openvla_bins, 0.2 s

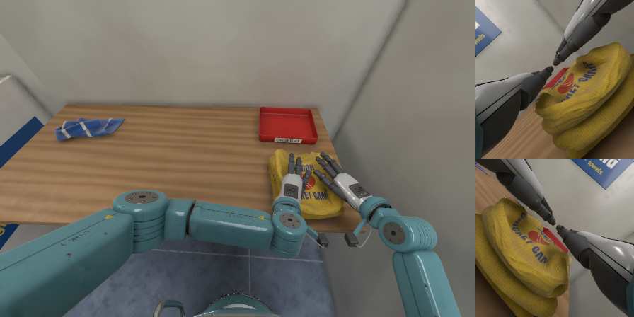R 272 96 583, -11 23 97, -22 -95 21, 29, tips 55 104 75, 27 143 97, 4 153 102. L 155 98 584, 11 24 96, -22 95 -21, 30, tips 56 -104 74, 27 -143 97, 4 -153 102. Base. Head 0 50. Camera 581, 0 -64 -77

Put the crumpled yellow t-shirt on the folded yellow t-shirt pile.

128 130 130 128 128 128 78 128 128 128 128 128 128 128 128 128 128 130 130 128 128 128 79 128 128 128 128 128 128 128 128 128 128 128 128 128 128
